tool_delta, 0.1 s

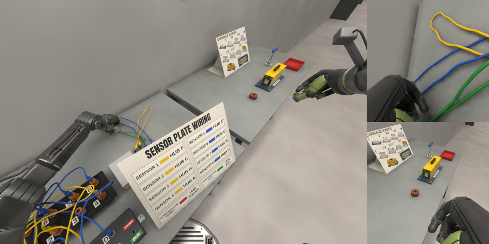R 356 278 366, -36 88 30, 64 0 77, 11, tips 18 29 107, 17 66 108, 7 44 74, -10 40 66, -21 39 59. L -383 608 485, -24 97 5, -23 -1 -97, 6, tips 18 -32 106, 18 -62 107, 6 -43 74, -10 -40 65, -22 -39 59. Base. Head 0 48. Camera 620, 0 75 67, 100 0 0

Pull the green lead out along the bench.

R500500500500500500501t500500500i500500500m500500500r500500499l500500500 L500500507500500500499t500500500i500500500m500500500r500500500l500500500 B500500500 E500500
